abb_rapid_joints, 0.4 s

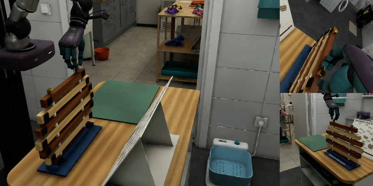R joints -15 30 -44 95 -18 50 78, 497 -250 312, -1 1 -100, -2 -100 -1, 28, tips 15 25 124, 24 68 125, 6 68 125, -10 40 66, -21 40 59. Torso joints 752. Base. Camera 1011 -1160 689, -26 86 -44, 96 28 0
MoveAbsJ [-14.9,29.8,-44.3,95.1,-17.7,49.8,78.3], vmax, fine, tool0;
g_MoveTo 28.2;
Set_thumb [15.1,25.1,124.4];
Set_index [24.1,68.5,125.3];
Set_middle [6.2,68.1,124.8];
Set_ring [-10.1,40.2,65.8];
Set_little [-21.3,39.7,59.1];
Set_torso [752.4];
Set_base [0.0,0.0,0.0];

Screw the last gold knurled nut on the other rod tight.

MoveAbsJ [6.8,16.9,-24.1,106.3,-11.0,23.8,27.9], vmax, fine, tool0;
g_MoveTo 28.5;
Set_thumb [15.3,24.4,124.4];
Set_index [24.1,69.1,125.8];
Set_middle [6.2,68.9,124.8];
Set_ring [-10.1,39.9,65.6];
Set_little [-21.4,38.8,60.0];
Set_base [0.0,0.1,0.0];
